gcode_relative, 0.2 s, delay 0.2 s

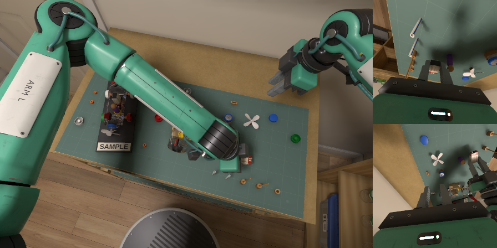R 678 55 220, -10 28 -96, -94 -35 0, 26. L 504 23 65, 23 -37 -90, 85 53 0, 25. Base. Camera 306 61 700, 29 24 -93, 58 -82 -3

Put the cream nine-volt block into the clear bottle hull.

T2 G91 G1 X1.5 Y12.5 Z13.9 A4.2 B3.9 C10.9 S0.0
